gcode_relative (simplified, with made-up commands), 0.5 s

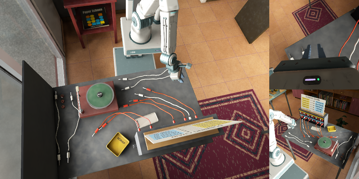R 464 202 78, 20 54 -82, 94 -35 0, 23. Camera 882 -194 1020, -37 9 -93, 12 99 5

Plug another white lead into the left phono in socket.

G91 G1 X-53.4 Y-7.7 Z-16.7 A0.1 B-0.6 C15.5 S22.9
